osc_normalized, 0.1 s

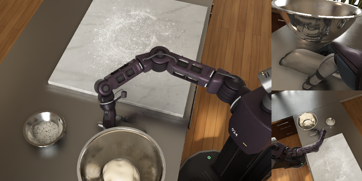R 497 -287 31, -43 34 -83, 73 68 -10, 81, tips 12 -12 103, 18 91 103, 3 92 104, -11 92 101, -23 90 84. Camera 816 290 1229, -32 -49 -81, -86 50 4

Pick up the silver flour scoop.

[-0.006, 0.006, -0.012, 0.000, 0.000, 0.000, -1.00, 0.000, 0.000, 0.000, 0.000, 0.000, 0.000, 0.000, 0.000, 0.000, 0.000, 0.000, 0.000, 0.000, 0.000, 0.000]
